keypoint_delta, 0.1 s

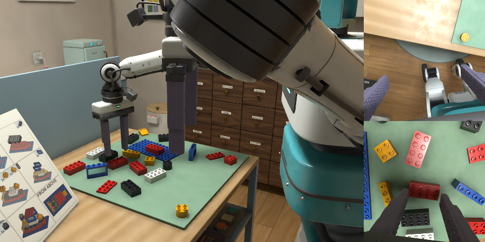R -216 442 994, 0 100 0, -69 0 -72, 56. L 4 209 549, 0 100 0, 18 0 98, 128. Base. Camera 1354, 0 33 94, 100 0 0

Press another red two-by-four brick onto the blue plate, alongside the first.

R500500500512500513488500488 L500500500 B500500500
